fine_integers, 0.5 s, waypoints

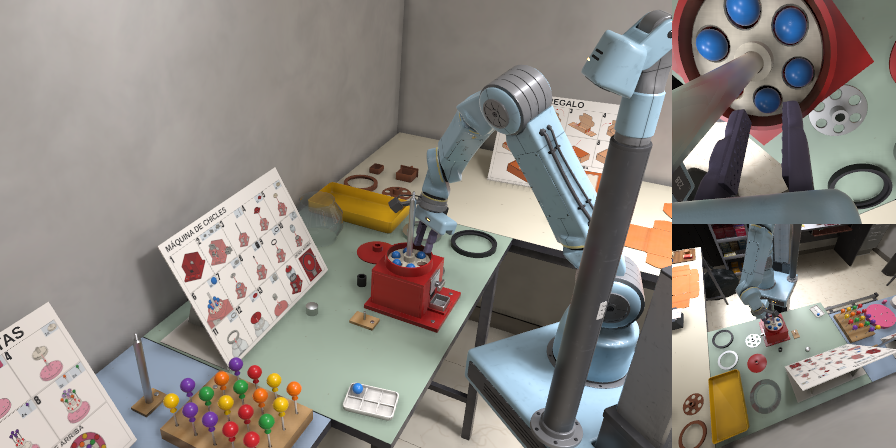R 451 182 148, -3 27 -96, 99 12 0, 27. Base. Camera -616 843 918, 80 -33 -50, -38 -92 0
45095,18202,14812,-19375,-21942,-2644,2735,0,0,0

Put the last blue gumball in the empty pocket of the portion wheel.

42703,14730,22501,-19349,-21979,-2573,2795,-1,-5,1
